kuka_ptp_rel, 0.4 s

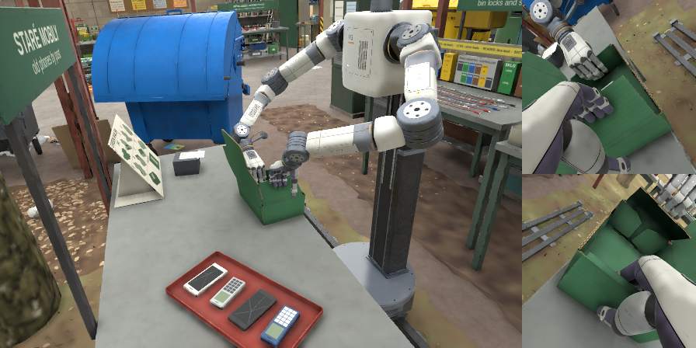R joints 52 30 -87 65 118 -49 -89, 503 -87 831, -2 14 -99, -13 98 14, 3, tips 16 40 123, 22 58 125, 4 58 125, -12 57 123, -26 58 109. L joints 52 50 -77 93 99 -50 -60, 479 162 927, 1 -3 -100, -5 100 -3, 64, tips 15 -7 124, 21 -85 125, 4 -87 125, -13 -87 121, -28 -89 109. Torso joints 850. Base. Camera 865 1117 1499, -26 -85 -45, -94 32 -6

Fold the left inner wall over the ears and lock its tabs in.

R: PTP_REL {A1 0.03, A2 0.07, A3 -0.09, A4 0.26, A5 -0.12, A6 0.17, A7 0.20}
R: GRIP(0.4)
L: PTP_REL {A1 -4.28, A2 -4.90, A3 -0.65, A4 -7.39, A5 -0.45, A6 3.38, A7 -5.09}
L: GRIP(65.1)
L: SET_index({index_x -0.1, index_y -1.4, index_z 0.0})
L: SET_middle({middle_x -0.1, middle_y 0.8, middle_z 1.0})
